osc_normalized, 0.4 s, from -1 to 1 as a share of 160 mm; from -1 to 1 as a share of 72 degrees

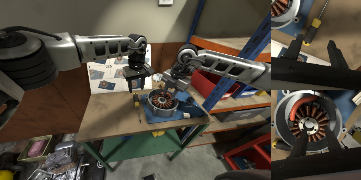R 406 -269 100, 5 6 -100, -89 -46 -7, 36. L 468 -114 127, 1 -1 -100, -14 99 -1, 53. Base. Head -14 40. Camera 122 -21 419, 74 -19 -65, -25 -97 0

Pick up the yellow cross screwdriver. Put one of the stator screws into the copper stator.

[0.284, -0.043, 0.013, -0.021, -0.003, 0.204, 0.57, 0.076, -0.033, -0.180, 0.000, 0.003, -0.134, -0.03, 0.000, 0.000, 0.000, 0.000, 0.000]
